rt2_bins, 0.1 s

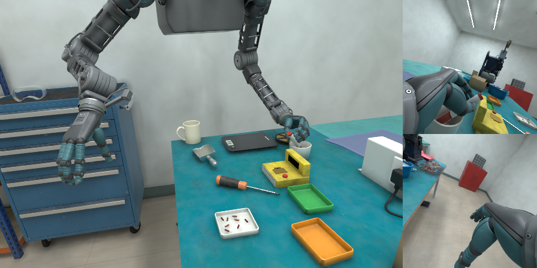R 401 -494 928, 13 2 -99, 77 -63 9, 96, tips 15 -12 123, 21 106 124, 4 106 125, -13 107 122. L 348 183 848, 56 -73 -39, -82 -42 -40, 11, tips 14 -34 124, 21 -60 125, 4 -60 125, -13 -59 121. Base. Camera 984 -450 1196, -86 36 -35, 41 91 -6

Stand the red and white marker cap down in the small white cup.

0 128 128 128 128 128 128 0 128 128 128 128 128 128 128 128 128 128 128 128 128 128 128 128 128 128 255 128 133 130 128 125 129 128 126 128 128 127 128 128 128 128
